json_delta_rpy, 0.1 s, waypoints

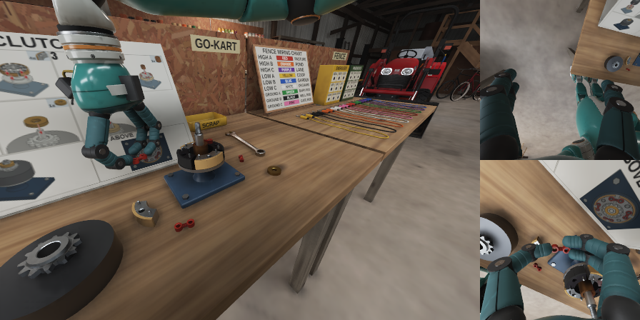R 475 -115 70, 0 -1 -100, 59 -81 1, 18, tips 0 -20 129, 12 12 129, -12 20 132. L 445 356 425, 0 0 -100, 0 -100 0, 126, tips 0 75 145, 12 -74 147, -12 -74 147. Base. Head -46 30. Camera 171 -65 211, 60 -62 -50, -72 -70 0

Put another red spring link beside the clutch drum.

{"right": {"position": {"x": 3.8, "y": 46.9, "z": -42.2}, "rotation": {"roll": 0.2, "pitch": -0.3, "yaw": -3.0}, "grip": 0.02, "thumb": {"thumb_x": 0.0, "thumb_y": 4.5, "thumb_z": -2.5}, "index": {"index_x": 0.0, "index_y": -0.1, "index_z": 0.1}, "middle": {"middle_x": 0.0, "middle_y": -7.9, "middle_z": -3.9}}, "left": {"position": {"x": -0.2, "y": -0.4, "z": 0.1}, "rotation": {"roll": 0.1, "pitch": 0.1, "yaw": 0.1}}, "base": {"forward": 0.1, "left": 0.3, "turn_left": 0.0}, "head": {"pan": 0.4, "tilt": -0.2}}
